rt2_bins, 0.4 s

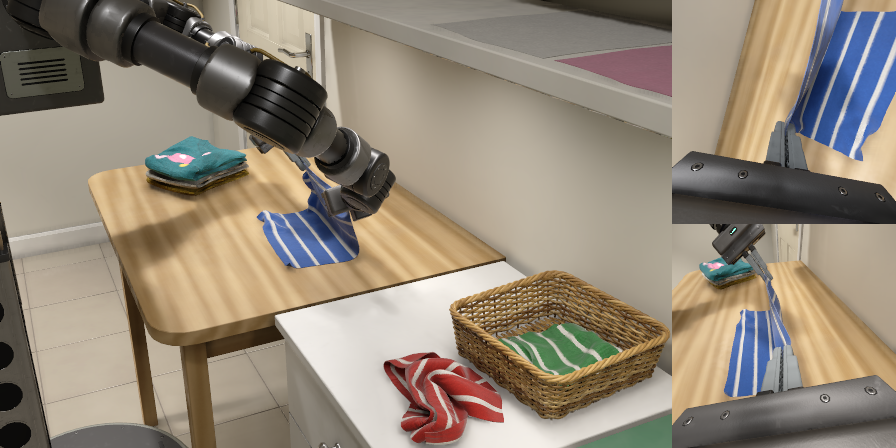R 548 -210 124, 20 85 -48, 98 -12 18, 2. L 562 39 121, 50 -32 -80, -86 -4 -52, 2. Camera -36 -1467 691, 37 83 -40, 91 -42 -2

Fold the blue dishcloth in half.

0 101 128 114 124 119 130 254 114 126 122 127 118 118 255
